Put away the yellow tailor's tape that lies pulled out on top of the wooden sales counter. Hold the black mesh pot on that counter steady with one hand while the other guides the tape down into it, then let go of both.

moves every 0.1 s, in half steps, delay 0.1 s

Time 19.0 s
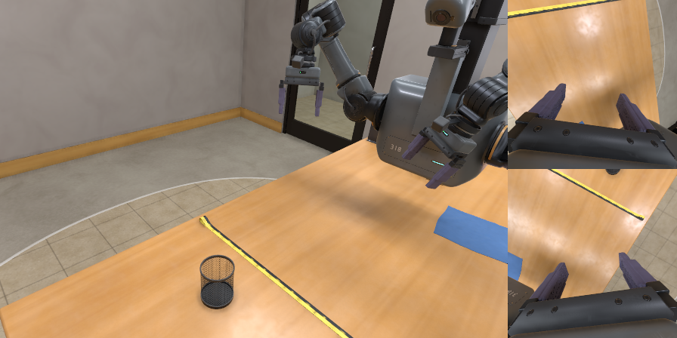C529 R538577477500598478401503514094e558519567 L609593427467593517475474593094e685544365

hold
B500499494
B500496480
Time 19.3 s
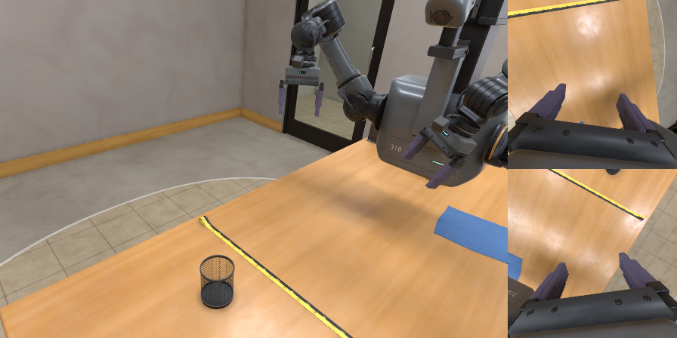C529 R538577478500598478401503514094e558519567 L608593427467593517475474593094e685544365

B500492463
B500489449
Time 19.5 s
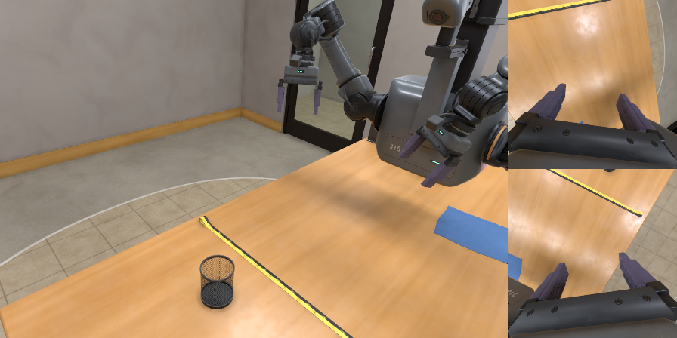C529 R537577483499598478402503518094e560519570 L605593429468593518479474594094e681544365

B501487441
B501487441
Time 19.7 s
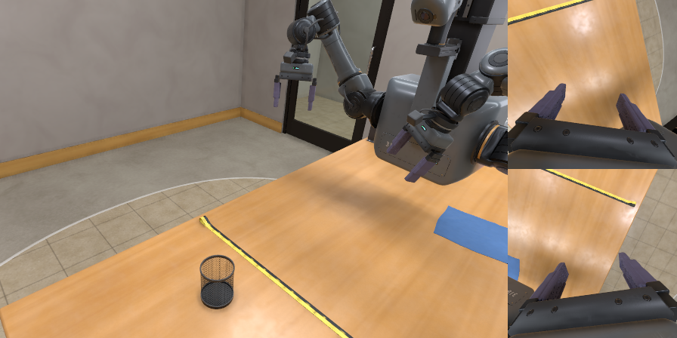C529 R534577495497598478404503526094e564520578 L598593436470593521487474596094e669544365

B501489448
B501492461
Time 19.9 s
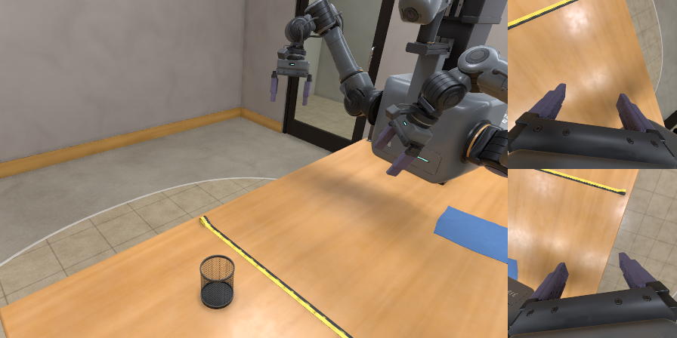C529 R532577507495598478406503535094e571520588 L591593443472593524496474597094e655544366

B500495478
hold
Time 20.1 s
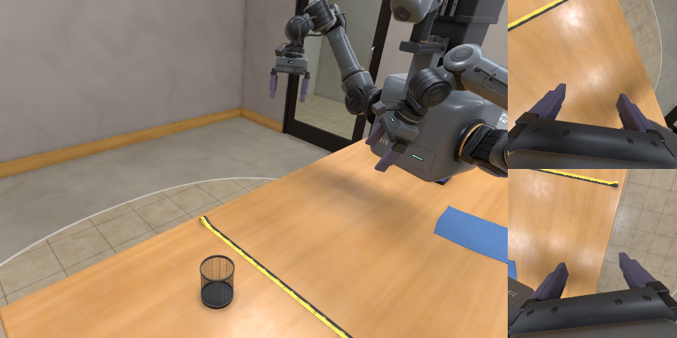C529 R532577515494598479408503540094e575520595 L587593447473593525501474597094e645544367

hold
hold
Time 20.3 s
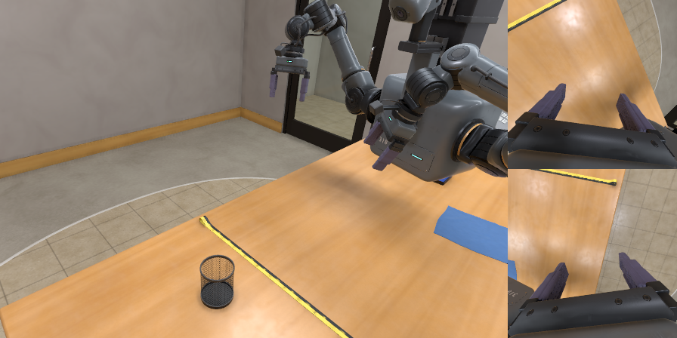C529 R532577515494598479409503540094e577520596 L587593448473593525502474597094e643544368

hold
hold
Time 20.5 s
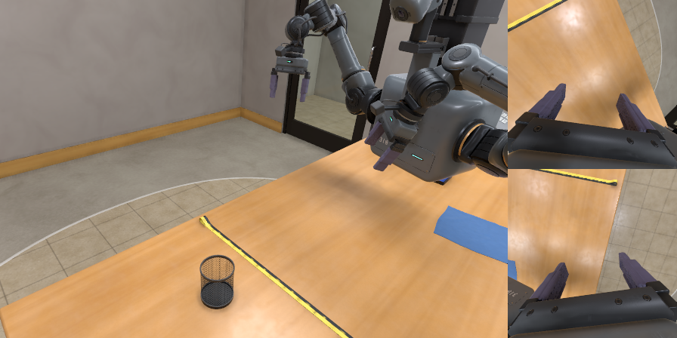C529 R532577515494598479408503540094e576520596 L587593447473593525501474597094e644544368

L489502485500504502460e514498497
L476504468498510504460e528496494
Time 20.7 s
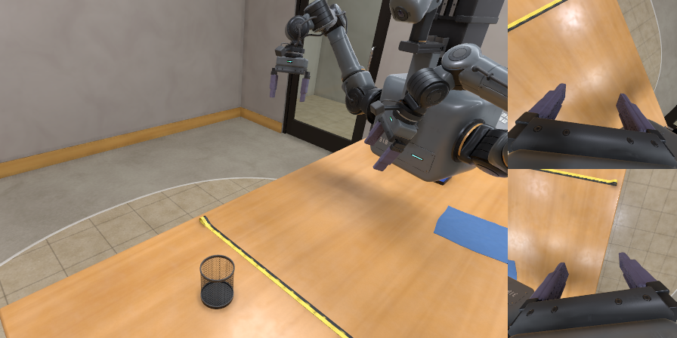C529 R532577515494598479408503540094e576519596 L587593447473593525502474597094e644544367

L464512451496516506460e536496493
L455522437497522508500e531512488
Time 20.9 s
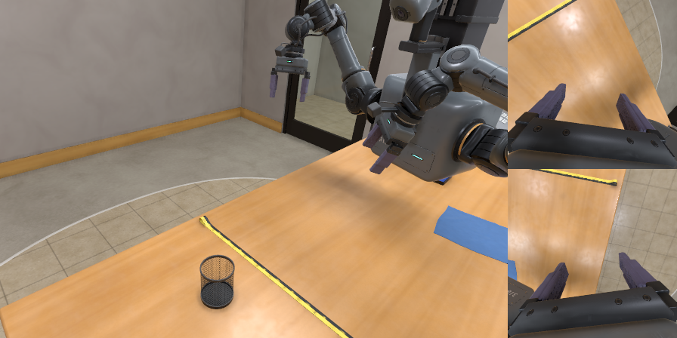C529 R532577515494598479408503540094e576519596 L583594442473593526507475597094e647544367

L449530430497526512460e519530483
L444538428495528512467e510536479
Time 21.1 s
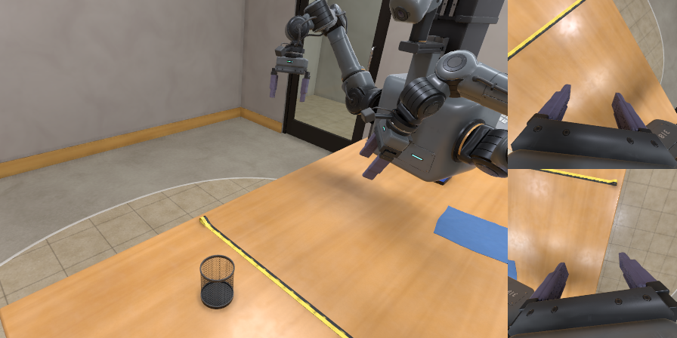C529 R532577515494598479408503540094e576520596 L578596435472592527517477596070e650545366

L446546428495528512500e505536484
L449552430495528514500e505538484
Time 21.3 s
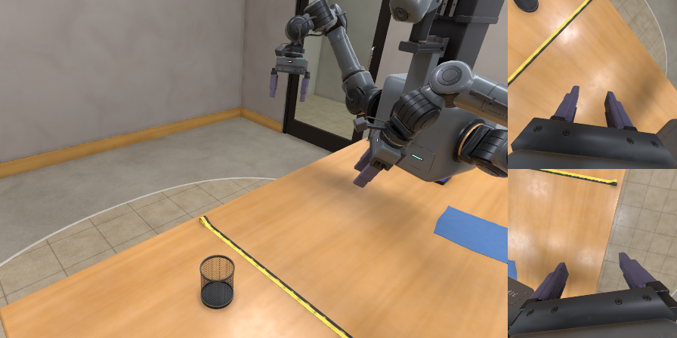C529 R532577515494598479408503540094e576520596 L572601427471591529528479594044e651549363

L451558432493528515500e501536486
L451560433493526513500e493532490
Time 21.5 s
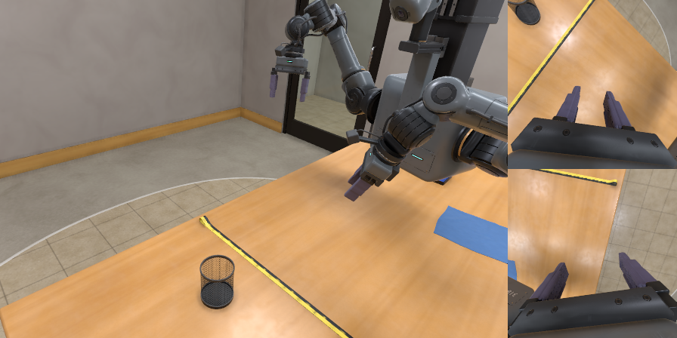C529 R532577515494598479408503540094e576519596 L566607419470590531540483590044e652553362

L451564437495526512500
L451566439495524512500
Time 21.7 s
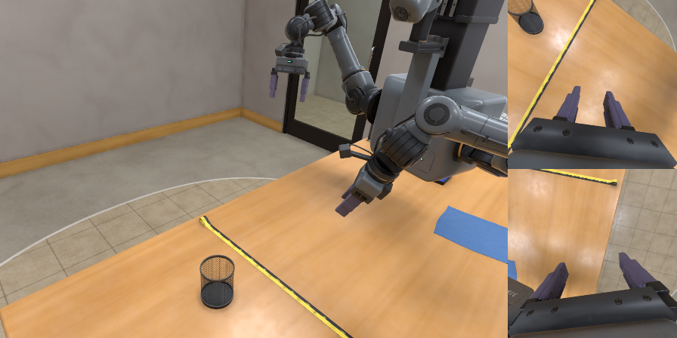C529 R532577515494598479408503540094e576519596 L561614412469590532549487586044e651557361

L455570441495522512500
L458572443495520512500
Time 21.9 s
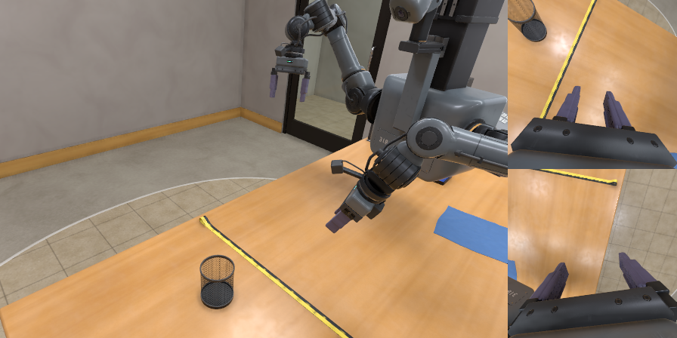C529 R532577515494598479408503540094e576519596 L557620407468589533556489582044e649560360

L460576445497516510500
L462576449497514508500
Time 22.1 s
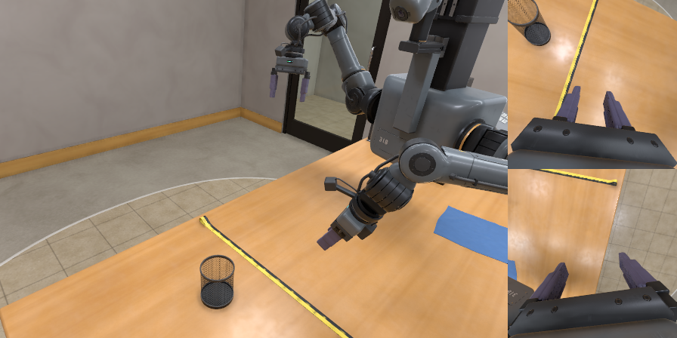C529 R532577515494598479408503540094e576519596 L551630399467588534564494577044e648564359

L464576455496510506500
L469576460496508504500
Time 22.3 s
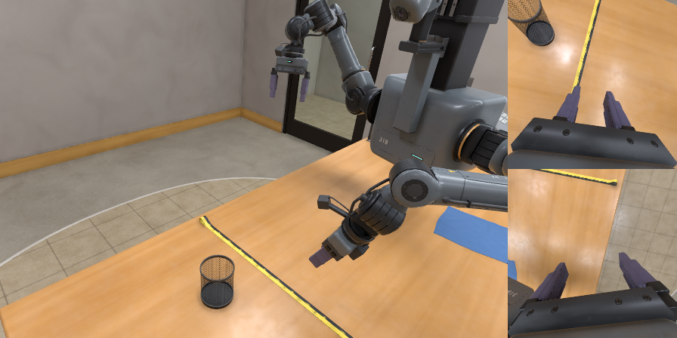C529 R532577515494598479408503540094e576519596 L547638393466587535568497574044e645568359

L474568468498506504500
L480558473498504504500
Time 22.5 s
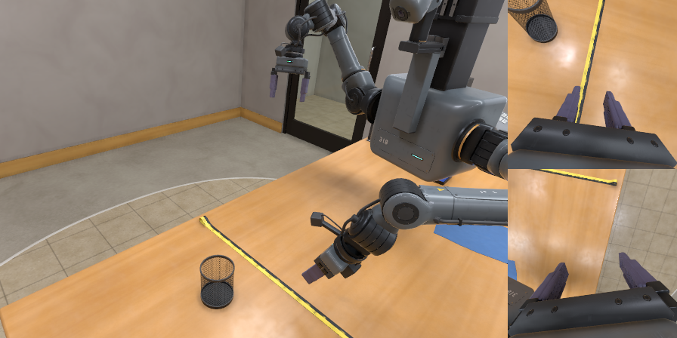C529 R532577515494598479408503540094e576519596 L544647389466587535570498571044e642571359

L487546481
L491534489500502502500
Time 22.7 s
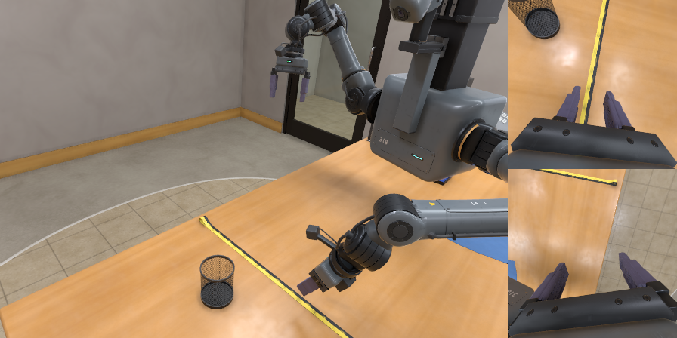C529 R532577515494598479408503540094e576519596 L542653386466587535571499570044e640574360

L496518494
L498504498
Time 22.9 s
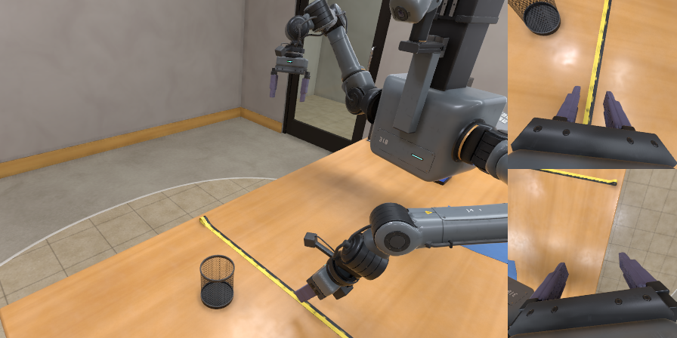C529 R532577515494598479408503540094e576519596 L541656385466587536572500570044e638576360

hold
hold
hold
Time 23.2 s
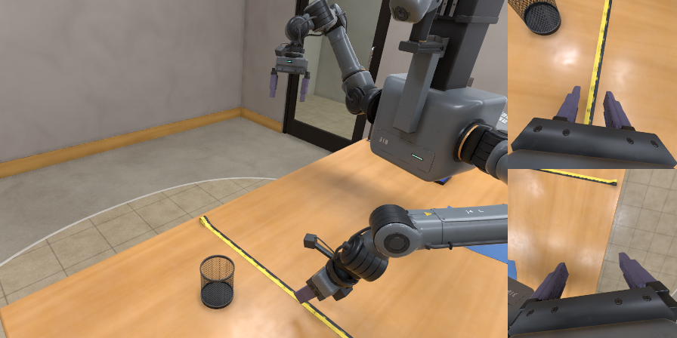C529 R532577515494598479408503540094e576519596 L541656385465587536572500570044e638576360

L500504502
L502508502
L502508502498500500500
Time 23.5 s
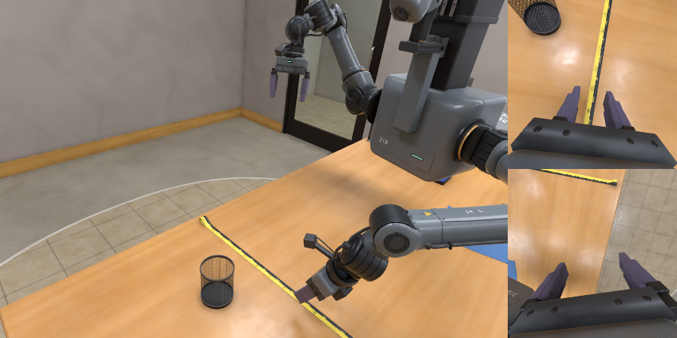C529 R532577515494598479408503540094e576519596 L541656385465587536571500570044e638576360

L500508500
L500510500
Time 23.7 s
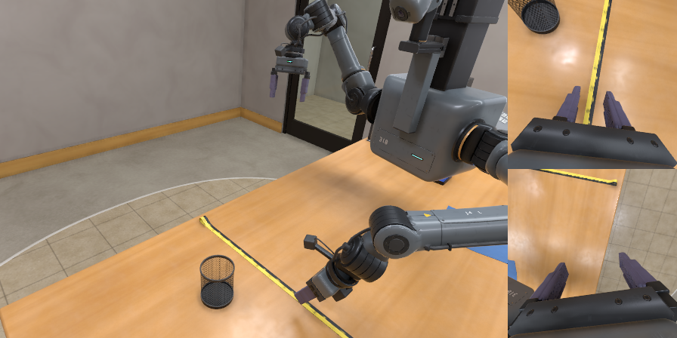C529 R532577515494598479408503540094e576519596 L541657385465587535571500570044e638577360

L500510500
L500510500
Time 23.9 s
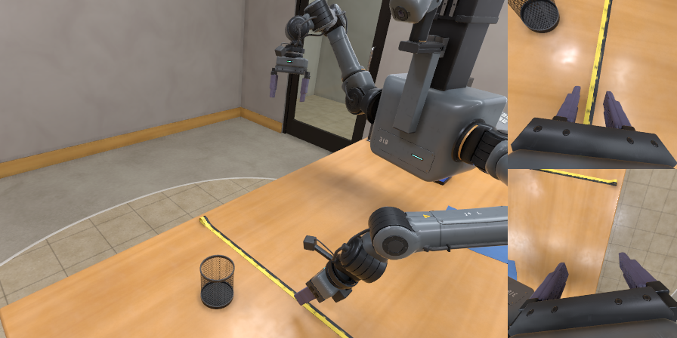C529 R532577515494598479408503540094e576519596 L541658385465587535571500570044e638577360

L500510500
L500510500
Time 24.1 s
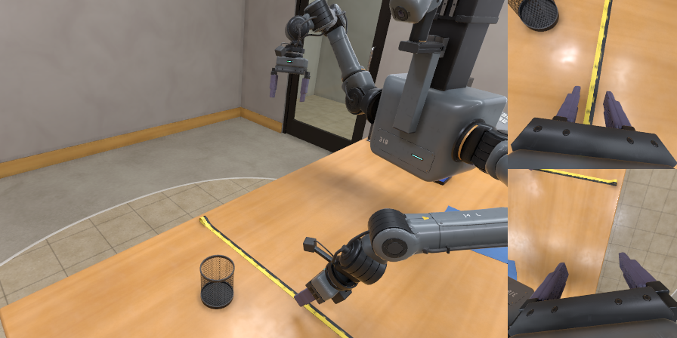C529 R532577515494598479408503540094e576519596 L541659385465587535571500570044e638578360

L500510500
L500510500
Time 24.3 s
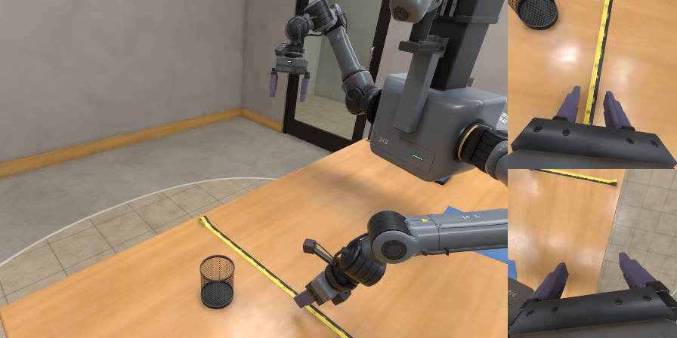C529 R532577515494598479408503540094e576519596 L541660385465587535571500570044e638578360

L500510500
L500512500
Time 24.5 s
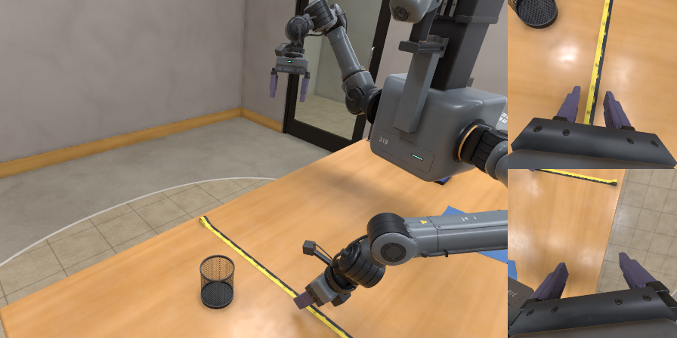C529 R532577515494598479408503540094e576519596 L541662385465587535571500570044e638579360

L500512500
L500510500
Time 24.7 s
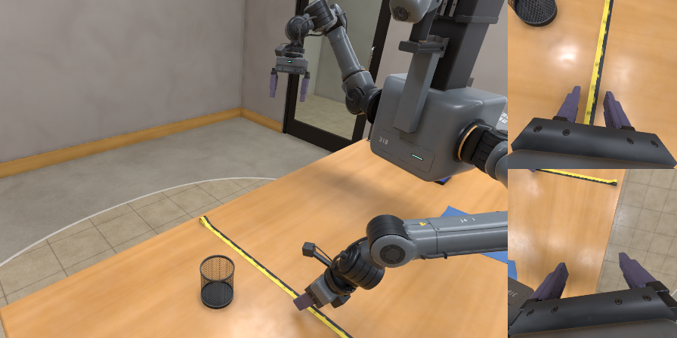C529 R532577515494598479408503540094e576519596 L541663385465587535571500570044e637579360

L500508500
L500510500
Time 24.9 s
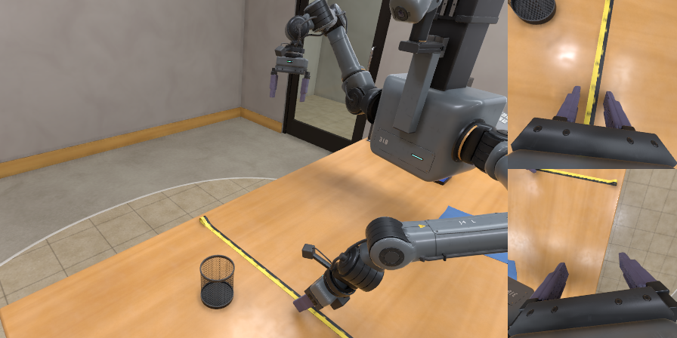C529 R532577515494598479408503540094e576519596 L541664385465587535571500570044e637580360

L500510500
L500510500
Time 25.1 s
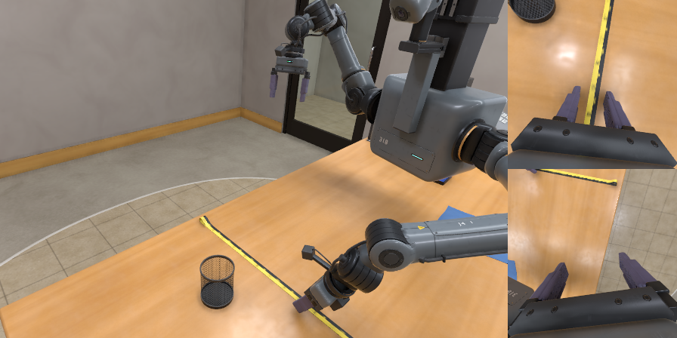C529 R532577515494598479408503540094e576519596 L541665385465587535571500570044e637581360

L500512500
L500500500
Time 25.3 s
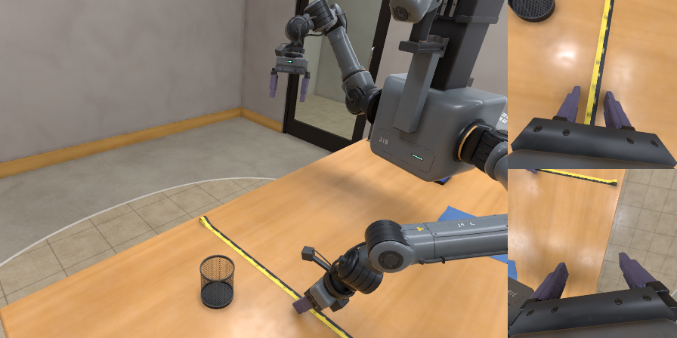C529 R532577515494598479408503540094e576519596 L541665385465587535572500570045e637581360

hold
L500500500
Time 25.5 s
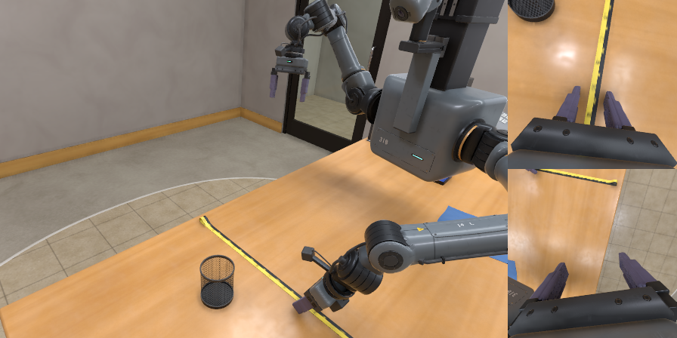C529 R532577515494598479408503540094e576519596 L541665385466587535571500570044e637581360

hold
hold
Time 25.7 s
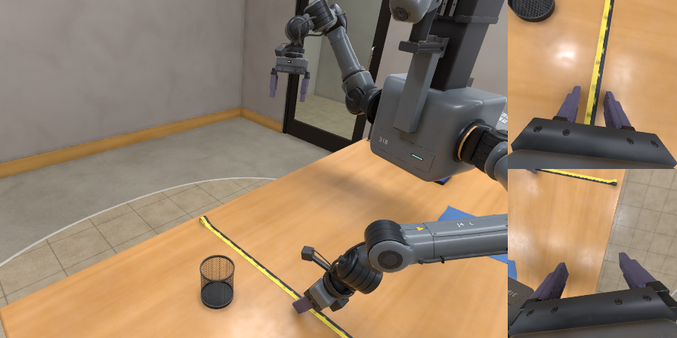C529 R532577515494598479408503540094e576520596 L541665385465587535571500570044e637581360

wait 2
L502502500500500500460
L502502500500500500460
L502502500500500500460
hold
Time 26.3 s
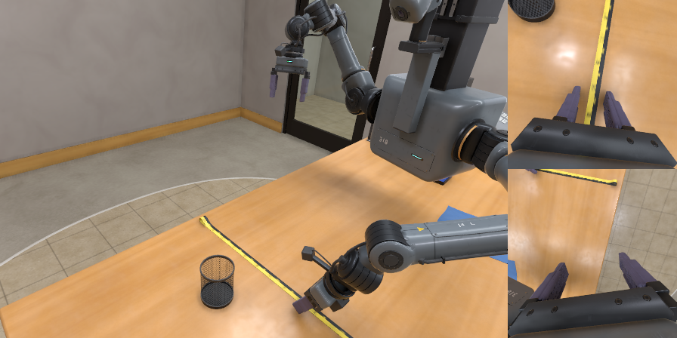C529 R532577515494598479408503540094e576519596 L541665385465587535571500570044e637581360

hold
L498502496498500500469
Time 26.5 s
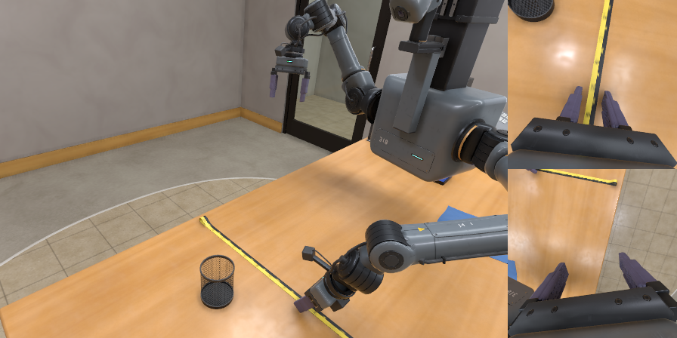C529 R532577515494598479408503540094e576519596 L541665386465587536571500570031e637581360

hold
hold
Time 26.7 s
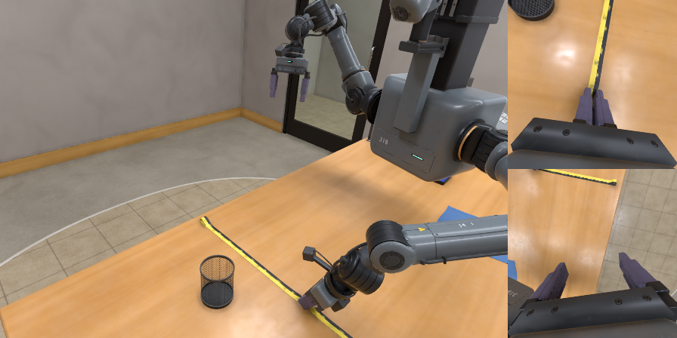C529 R532577515494598479408503540094e576519596 L541666385465587535571500570005e637581360

hold
hold
L498486500500496502500
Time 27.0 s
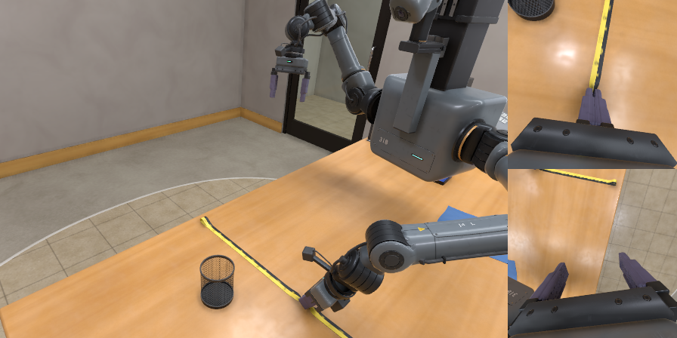C529 R532577515494598479408503540094e576519596 L541666385465587535571500570003e637581360

L498466500500490502500
L498444500498488504500
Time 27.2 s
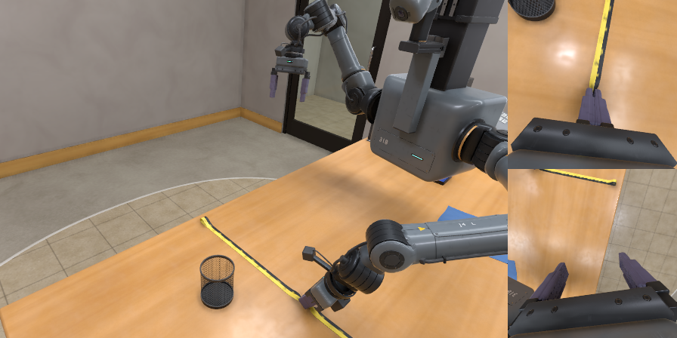C529 R532577515494598479408503540094e576519596 L541665385465587535571500570003e638580360

L498430500498486504500
L498416498500484504500
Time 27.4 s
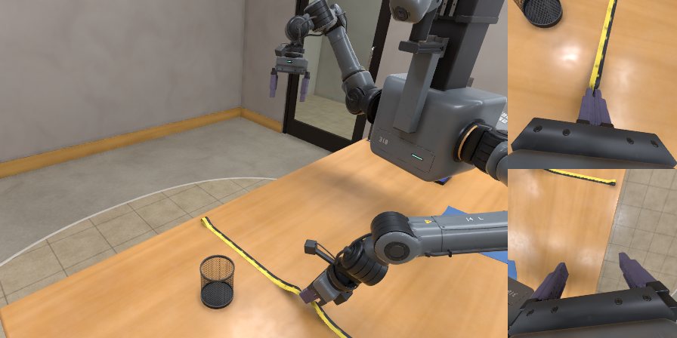C529 R532577515494598479408503540094e576519596 L541661385463587533568501573003e640579359

L498404498500484506500
L500400498500484506500
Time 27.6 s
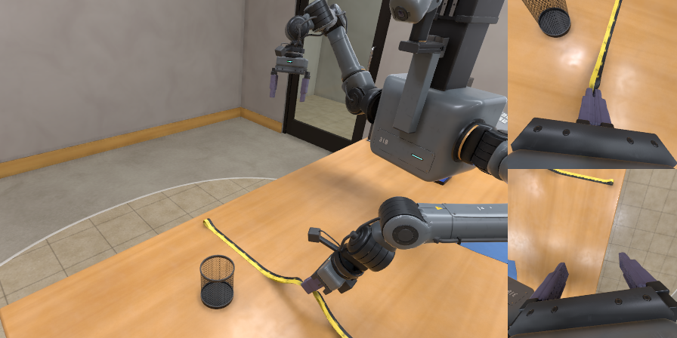C529 R532577515494598479408503540094e576519596 L541650385458586530562503578003e643576358

L500402500500482506500
L498400500500482506500e518460503
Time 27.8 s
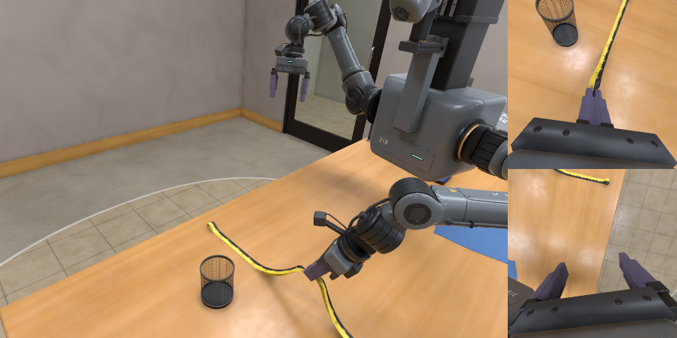C529 R532577515494598479408503540094e576519596 L541638385454585527557505582003e647572358

L500400498500484506500
L500404498500484506500
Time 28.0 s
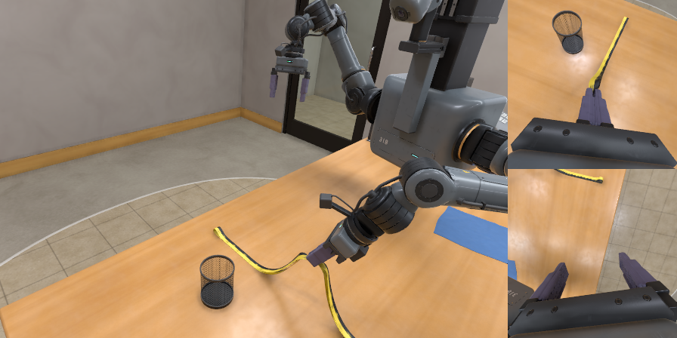C529 R532577515494598479408503540094e576520596 L541630385451584525553506585003e649568358

L500412500500484506500
L498418500500484506500
